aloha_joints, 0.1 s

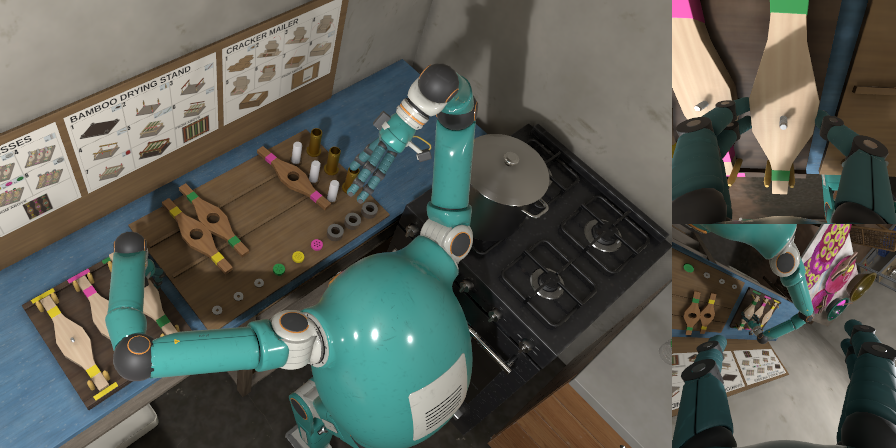R joints 169 53 -50 79 -37 93 154, 181 37 636, 0 67 -75, -64 58 51, 126, tips 0 -75 146, 12 74 147, -12 74 147. L joints 98 96 -79 103 -80 78 -59, 475 411 66, 0 0 -100, 3 -100 0, 64, tips 0 41 145, 12 -41 147, -12 -41 147. Torso joints 397. Base. Camera -300 628 1600, 36 -42 -83, -61 -78 13
[1.705, 1.682, -1.380, 1.806, -1.401, 1.365, -1.024, 0.51, 0.000, 0.041, 0.145, 0.012, -0.041, 0.147, -0.012, -0.041, 0.147, 2.955, 0.919, -0.881, 1.377, -0.639, 1.622, 2.689, 1.00, 0.000, -0.075, 0.146, 0.012, 0.074, 0.147, -0.012, 0.074, 0.147, 0.397, 0.000, 0.000, 0.000]

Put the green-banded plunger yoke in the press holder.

[1.665, 1.666, -1.394, 1.806, -1.426, 1.312, -1.017, 0.40, 0.000, 0.022, 0.142, 0.012, -0.025, 0.145, -0.012, -0.026, 0.145, 2.955, 0.919, -0.881, 1.378, -0.638, 1.622, 2.689, 1.00, 0.000, -0.075, 0.146, 0.012, 0.074, 0.147, -0.012, 0.074, 0.147, 0.397, 0.000, 0.000, 0.000]
